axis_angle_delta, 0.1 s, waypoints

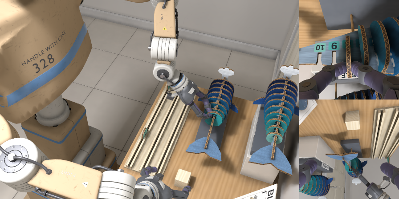R 543 -161 208, 11 74 -67, -99 15 0, 89, tips 0 -53 146, 0 53 146. L 558 168 151, 68 12 -72, -14 99 4, 0, tips 0 9 145, 0 -8 146. Base. Camera 678 -601 1007, -28 63 -73, 91 41 0

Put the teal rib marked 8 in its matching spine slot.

right position: 0.0 0.0 0.0; rotation: -0.79 0.46 -0.41 0.2; gripper: 8.9; thumb: 0.0 0.0 0.0; index: 0.0 0.0 0.0
left position: -0.1 -0.1 -1.2; rotation: 0.61 0.02 0.79 4.4; gripper: 0.0; thumb: 0.0 -1.2 -0.6; index: 0.0 1.7 -0.9
base: 0.0 0.0 0.0
